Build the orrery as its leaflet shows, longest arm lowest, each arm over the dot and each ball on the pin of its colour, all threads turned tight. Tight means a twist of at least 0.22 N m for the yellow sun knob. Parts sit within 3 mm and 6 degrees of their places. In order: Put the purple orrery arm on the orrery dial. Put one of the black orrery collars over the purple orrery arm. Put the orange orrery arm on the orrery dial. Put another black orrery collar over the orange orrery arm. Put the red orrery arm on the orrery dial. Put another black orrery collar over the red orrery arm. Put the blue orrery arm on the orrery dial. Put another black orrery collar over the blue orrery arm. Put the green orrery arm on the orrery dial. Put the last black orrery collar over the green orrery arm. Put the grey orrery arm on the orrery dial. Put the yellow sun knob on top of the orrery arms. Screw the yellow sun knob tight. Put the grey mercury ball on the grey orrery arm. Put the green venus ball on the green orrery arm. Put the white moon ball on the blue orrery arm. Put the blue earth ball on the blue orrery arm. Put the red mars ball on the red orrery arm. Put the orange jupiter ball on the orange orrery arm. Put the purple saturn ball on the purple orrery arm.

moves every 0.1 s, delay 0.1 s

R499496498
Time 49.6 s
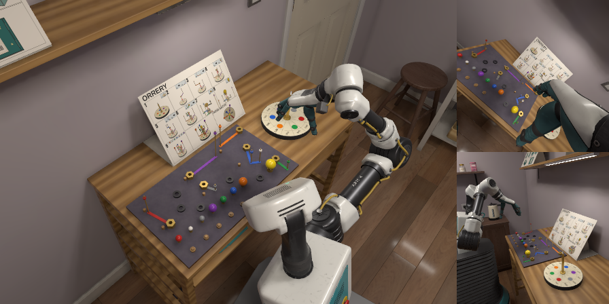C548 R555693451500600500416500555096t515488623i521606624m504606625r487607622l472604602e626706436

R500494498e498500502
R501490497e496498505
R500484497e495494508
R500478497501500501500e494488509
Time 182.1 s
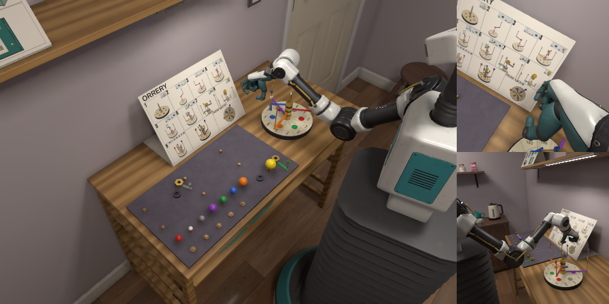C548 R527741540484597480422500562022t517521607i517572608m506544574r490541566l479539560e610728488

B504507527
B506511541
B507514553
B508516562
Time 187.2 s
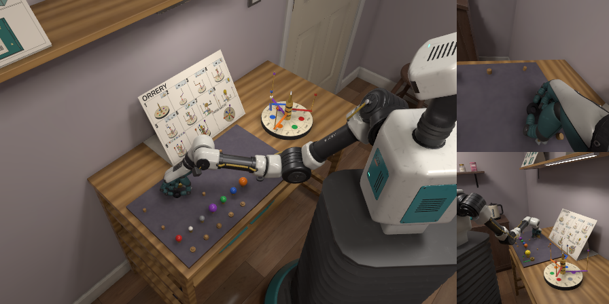C548 R457774442501597475400500497015t517525606i518566607m506544573r490540565l479539559e559732442

Rt500502499m500500497r500500497l501501498
Ri500496499m500500497l501501498
Rm500500497r500501497l500501498
hold
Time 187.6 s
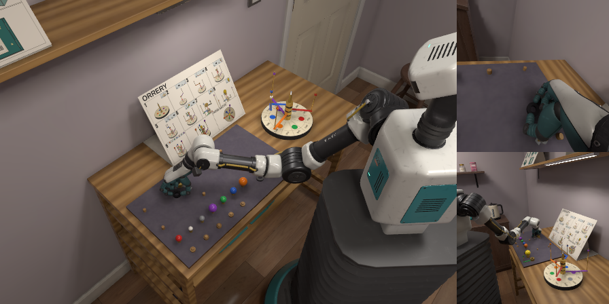C548 R457774442501597475400500497014t518526607i517566608m506544569r490540561l479540555e559732442

hold
R501491499
R501482500
R502470504
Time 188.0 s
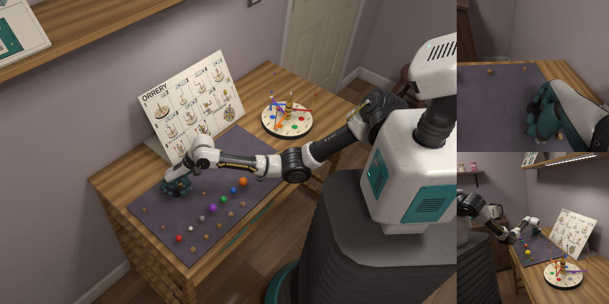C548 R457773442501597475400500497014t518526607i517566608m506544567r490541559l479541554e559732442

R505462510
R509458519
R512458528t499502499
R514458533i501495498m500501499
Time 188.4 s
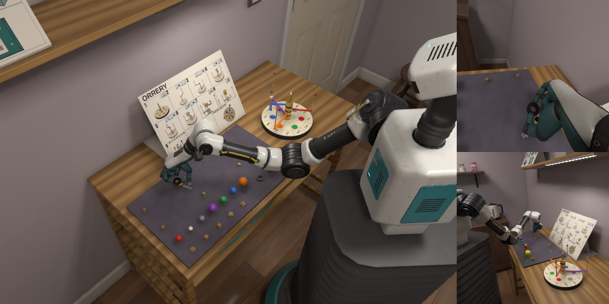C548 R459758448500597475400500497014t518526607i517566608m506544567r490541559l479541554e559732447

R515459534t499503499i501494498m500501498r500501499l500500499
R516458534t499502499i501495498
R515459534t499503498i501494497r499501498
R515459534t499504498m500500499l500501498
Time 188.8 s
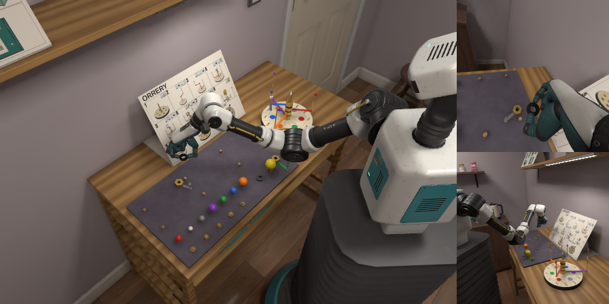C548 R465742462500597475400500497014t517526607i517566608m506545565r490542558l479541553e561729461

R514460533t501505498i501494498m500500498r500501498
R513463529t501505499
R510472521t501503502i500498503m500499510r500498509l501498508
Rt500502502i500498503
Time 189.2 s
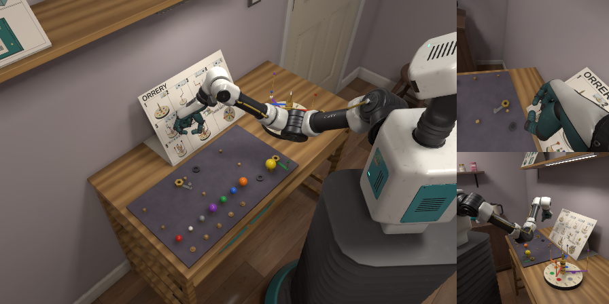C548 R470727475501597475400500497004t518532605i519558605m506545563r490543557l478541551e562721477

R502495501t500503501i500498502r500498508
Rt500504500i501495500
Rt500504500i501495500
Rt500504500i501495500
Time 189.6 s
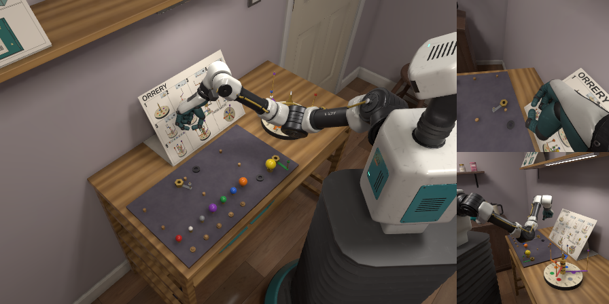C548 R470725476501597475400500497000t518536606i519555608m506544574r490540566l479539560e563719480

R502500500t500495500i499509500
R502507500499500500500t499486499i497521499
R502516500498500500500t499484501
R502530501497500500500
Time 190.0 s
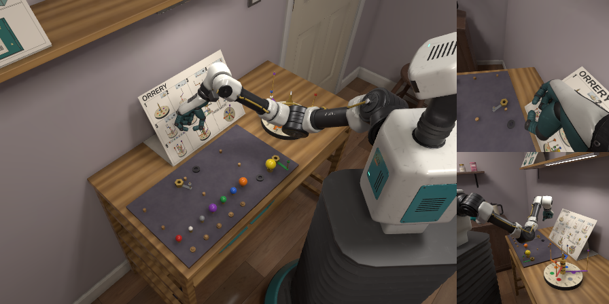C548 R471728476501596474400500497011t517529606i518566608m506544574r490540566l479539560e564719481

R503540502496500500500t499495500i499503500
R503550502495500500500
R503553503495500501500
R504551502495500500500
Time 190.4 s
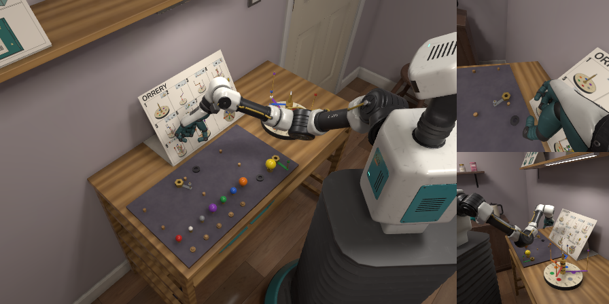C548 R471745477501595468400500497022t516521606i517573607m506544574r490540566l479539560e569723481

R504543502496501500500
R502531501
R502520500499500501500
R501509499
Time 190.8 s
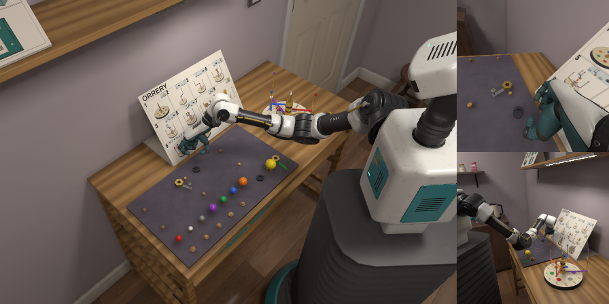C548 R472762478501593463400500497022t516521606i517573607m506544574r490540566l479539560e573727479

hold
R501499499500500500500
hold
hold
R501501495
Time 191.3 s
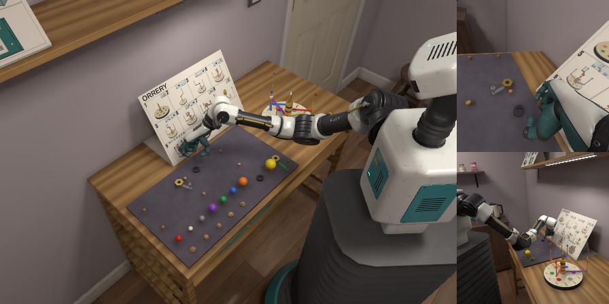C548 R472764478501593463400500497022t516521606i517573607m506544574r490540566l479539560e573727478

R501506489
R502511484
R502514482
R501513486
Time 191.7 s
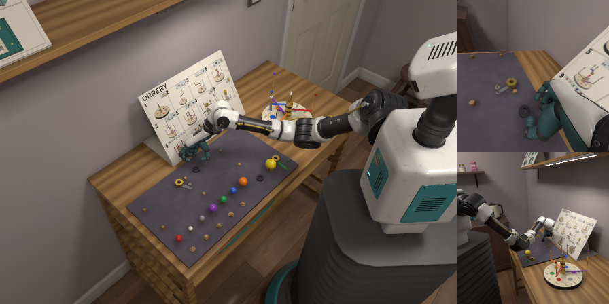C548 R472768474501593463400500497022t516521606i517573607m506544574r490540566l479539560e574729476

R501512491
R501511495
R501509497
R501504499
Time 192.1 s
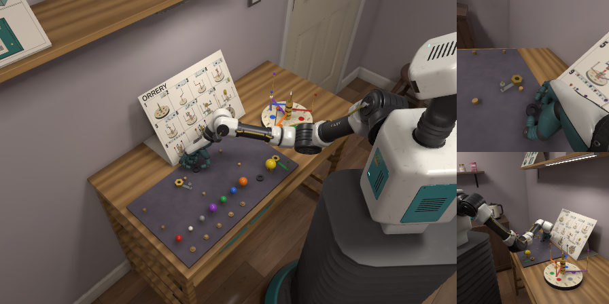C548 R472773471501593463400500497022t516521606i517573607m506544574r490540566l479539560e574732472

R501500499
hold
Rt501505500i501495500
hold
hold
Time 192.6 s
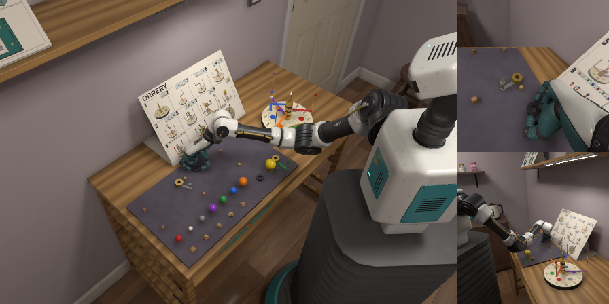C548 R472774471501593463400500497019t517523606i517570607m506544574r490540566l479539560e574732471

Ri500495500
Rt500501500
Rt500502500i500495500
Rt500500499i500499499
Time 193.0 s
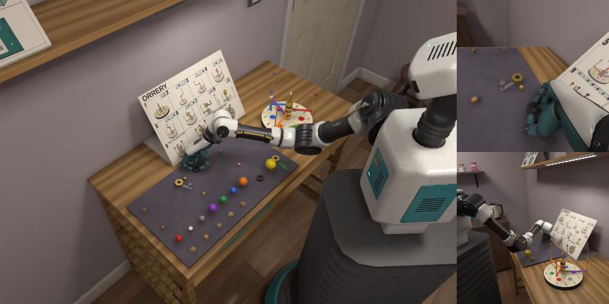C548 R472774471501593463400500497014t517526606i517566608m506544574r490540566l479539560e574732471

Rt500502499i501497498m500500498r500500498l500500498
Rt500504498i501496497m500500497r500500497
Ri501495498m500500497l501500497
Rt500505499m500500497r500500497
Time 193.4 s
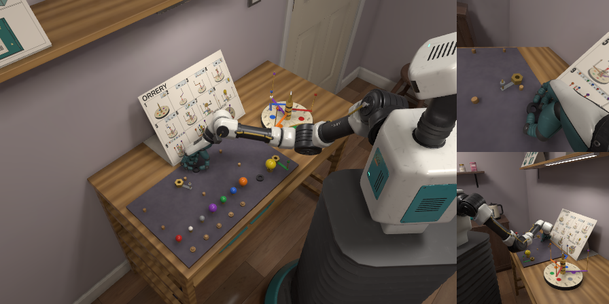C548 R472774471501593463400500497013t518526606i518566607m506544572r490540564l479539558e574732471

Rt500502499i501496499m500500497r500500497l501500498
Ri500496499m500500497l500500498
Rm500500497r500501498l500500498
Rl500501498
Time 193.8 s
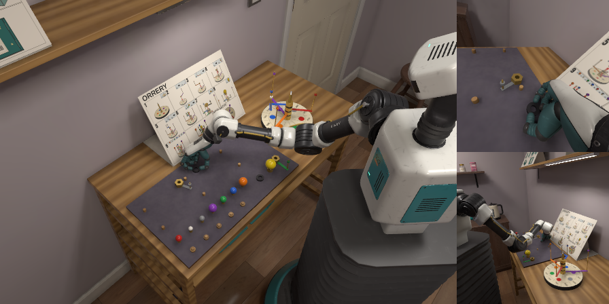C548 R472774471501593463400500497013t518527606i518566607m507544568r490540561l479539555e574732472

R501497499t499501499l500501499
R501491499
R501481500
R501469501
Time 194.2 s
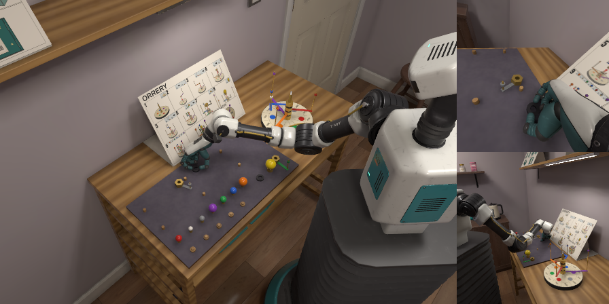C548 R472772471501593463400500497013t518527606i517566608m507544567r490541560l479540554e574732472

R501459502
R501450505
R502446508t499502499r499501499
R502444509t499503499
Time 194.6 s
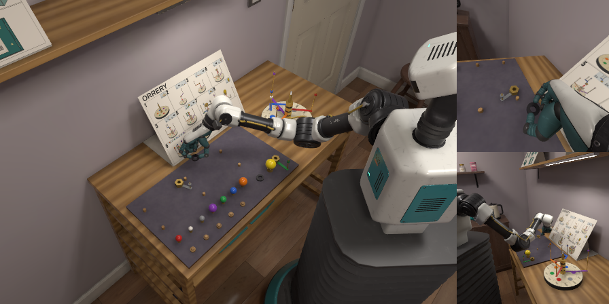C548 R472756472501593463400500497013t518527606i517566608m507544567r490541560l479540554e574729477

R502446509i501495498m500501498r500501498l500501499
R501450508t499502499i500496499m500501499
R502458506t500502499i501496499
R502468504r500500501l500499500
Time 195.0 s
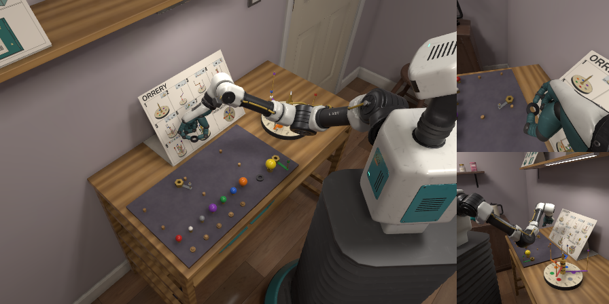C548 R473735476501593463400500497013t517527607i517565608m507545565r490542558l478541553e571721485

R501478503m500499501l500499501
R501488501
hold
hold
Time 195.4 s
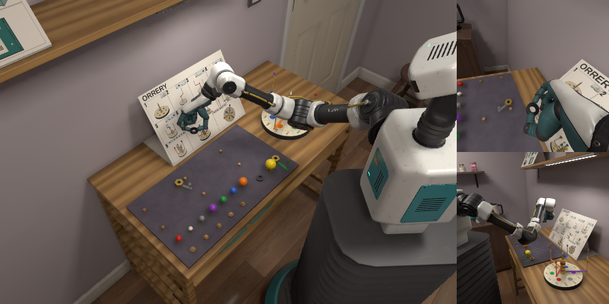C548 R473728478501593463400500497013t517527607i518565608m507544566r490542559l478540554e569717487

hold
B499500497
B496500487
B492500472
B487501459
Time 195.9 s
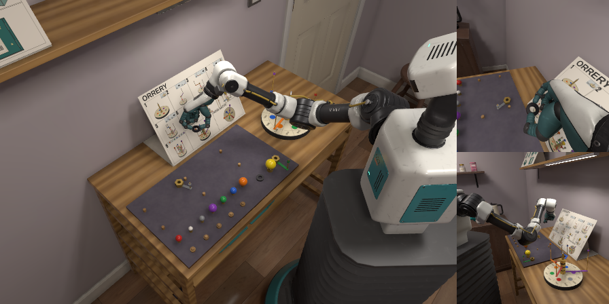C548 R476729482500593463400500499013t517527607i518565608m507544567r490542559l478540554e572717488

B484501447
B481501438
B479501431
B478501429
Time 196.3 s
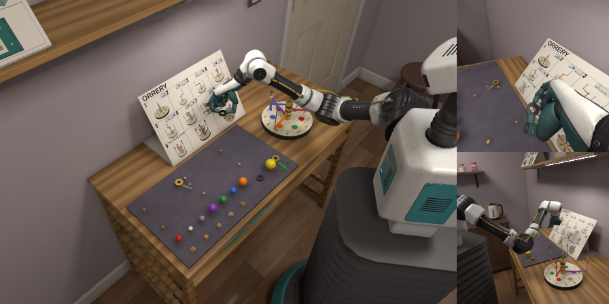C548 R502728503494593463401500516013t517527607i518565608m507544567r490542559l478540554e595717494

B478502428
B479502431
B481501437
B484501446
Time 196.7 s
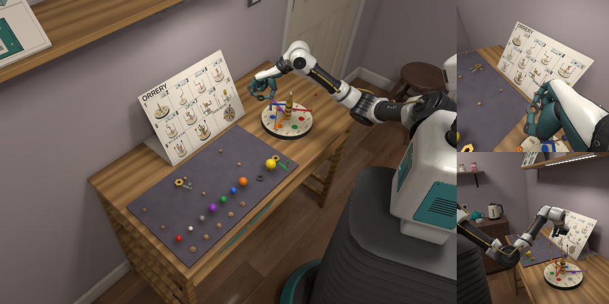C548 R538728524486593465407500537013t517527607i518565608m507544567r490542559l478540554e627717495

B488501457
B492500471
B495500485
hold
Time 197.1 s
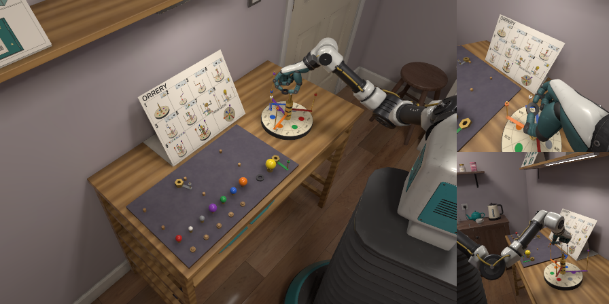C548 R559728532482593467412500548013t517527607i518565608m507544567r490542559l478540554e646717492

hold
hold
hold
hold
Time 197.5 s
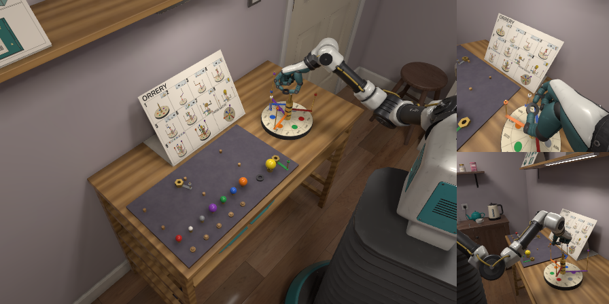C548 R559729532482593467412500548013t517527607i518565608m507544567r490542559l478540554e647717492

R502498499
R505498504
R508498509
R512498514500499500500
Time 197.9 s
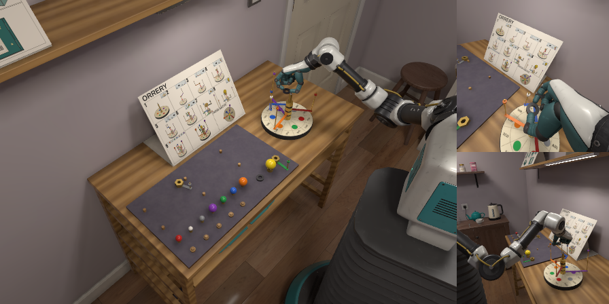C548 R560728534482593467412500548013t517527607i518565608m507544567r490542559l478540554e648717492

R515498517
R514497515
R510497511
R505498505
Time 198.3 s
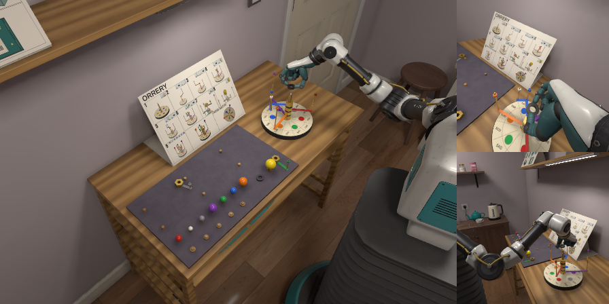C548 R566728540482593467412500547013t517527607i518565608m507544567r490542559l478540554e652713495

R502498501
hold
hold
hold
R501506498
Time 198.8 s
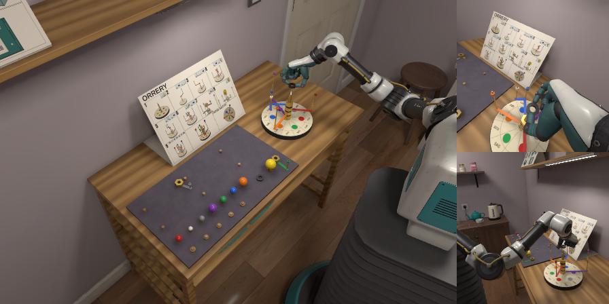C548 R566728541482593467412500547013t517527607i518565608m507544567r490542559l478540554e653712496

R500513498
R500515498
R500513499
R501512499
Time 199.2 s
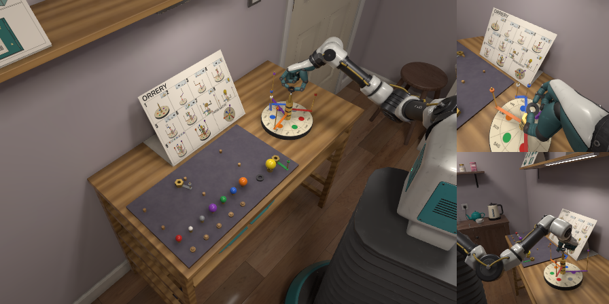C548 R566733541482593467412500547013t517527607i518565608m507544567r490542559l478540554e653713495

R501510498
R500509498
R500509498
R500509499
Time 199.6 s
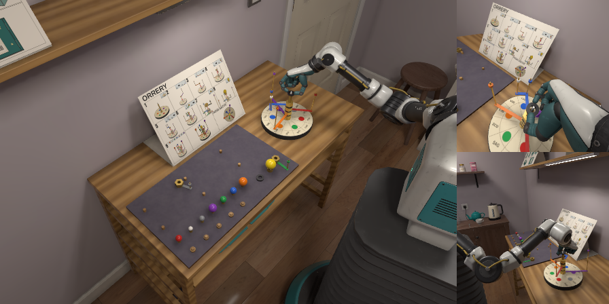C548 R566738541482593467412500547013t517527607i518565608m507544567r490542559l478540554e653715494

R500510499
R501514499
R501518498
R500516498
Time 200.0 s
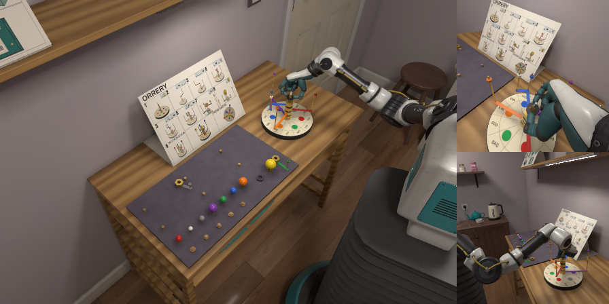C548 R566744541483593467412500547013t517527607i518565608m507544567r490542559l478540554e653717492

R500511499
R501505499
hold
hold
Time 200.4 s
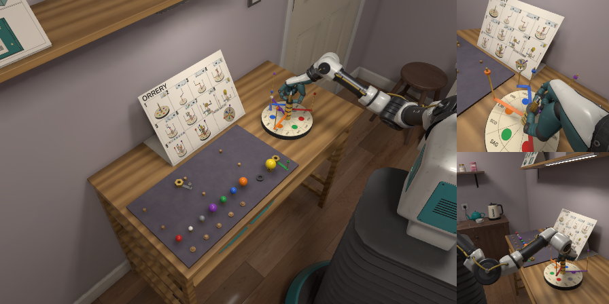C548 R566749541482593467412500547013t517527607i518565608m507544567r490542559l478540554e653719491

hold
Ri500498499
Rt500501500i500499500
Rt500498500i500502500
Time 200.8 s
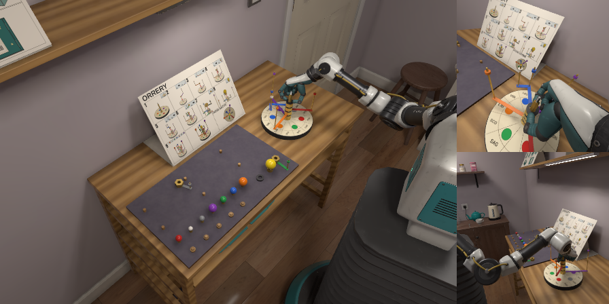C548 R566749541482593467412500547013t517527607i518565608m507544567r490542559l478540554e653719491

Rt500496500i500504500
Rt499493500i499507500m500500501r500500501l500500501
Rt499496500m500500504r500498503l501499502
Rm500500506r500499505l501499504
